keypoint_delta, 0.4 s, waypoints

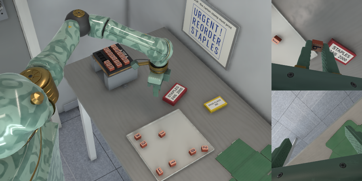R 105 804 144, 0 100 0, 2 0 100, 110. L 85 953 845, 1 100 -1, 30 1 95, 21. Base. Camera 1066, 0 75 66, 100 0 0

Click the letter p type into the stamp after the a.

R500500500500500500501500500 L422478569476501478521501522 B500500500
